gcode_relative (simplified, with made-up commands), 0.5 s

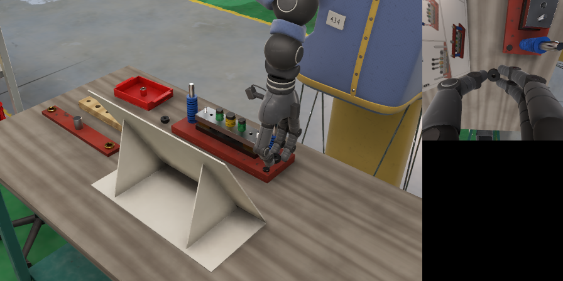R 635 108 980, 0 0 -100, -100 -4 0, 18, tips 0 -21 177, 15 20 178, -15 19 178. Camera 1372 626 1651, -58 -57 -58, -70 72 -1

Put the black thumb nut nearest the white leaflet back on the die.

G91 G1 X-49.7 Y-97.2 Z35.4 A0.0 B0.0 C0.0 S2.8
M100 (thumb) 0.0 1.2 -0.7
M100 (index) 0.0 -1.0 -0.9
